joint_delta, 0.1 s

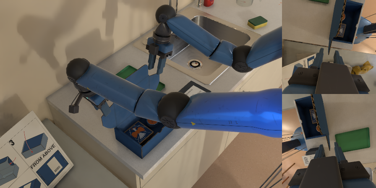R joints -4 36 80 15 -111 -67, 640 -125 218, 6 25 -97, 97 -24 0, 36. L joints 0 56 43 15 -102 -101, 707 156 218, -7 -25 -97, -97 24 0, 36. Torso joints 845. Base. Camera 189 737 1049, 37 -60 -71, -87 -49 -3

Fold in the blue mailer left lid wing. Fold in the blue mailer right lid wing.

R500501499499499500500 L500500499500500500500 B500500500
